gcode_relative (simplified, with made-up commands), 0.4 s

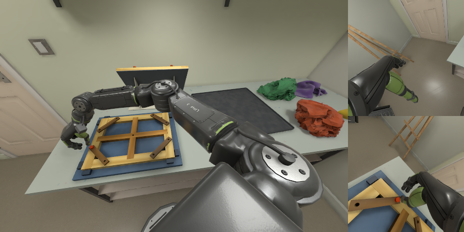R 557 98 87, 0 0 -100, 27 96 0, 15, tips 15 32 125, 24 62 125, 7 62 125, -10 40 65, -22 39 59. L 298 449 421, 0 0 -100, -82 -57 0, 96, tips 15 12 123, 21 -106 124, 4 -106 125, -13 -107 122, -28 -104 102. Base. Head -38 45. Camera 85 -48 548, 55 -44 -71, -62 -78 0

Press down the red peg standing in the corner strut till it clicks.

T1 G91 G1 X0.0 Y-0.4 Z-2.1 A0.0 B0.0 C0.0 S14.5
T1 M100 (ring) -0.1 0.1 1.0
T2 G91 G1 X-0.1 Y0.3 Z-0.1
